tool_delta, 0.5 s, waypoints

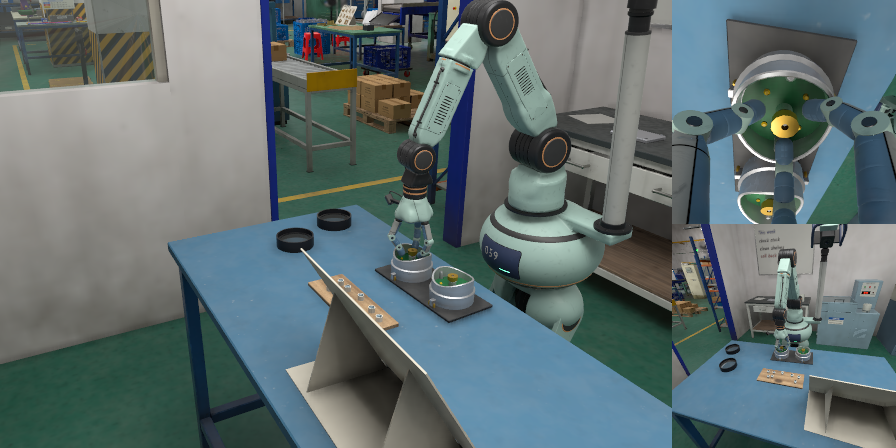R 194 671 1393, 1 100 0, 99 -1 15, 38, tips 0 -27 146, 23 13 146, -23 14 146. Base. Camera 749, 0 39 92, 100 0 0

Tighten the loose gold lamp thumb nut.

R500500500500500498492t500504500i497498500m504498500 B500500500
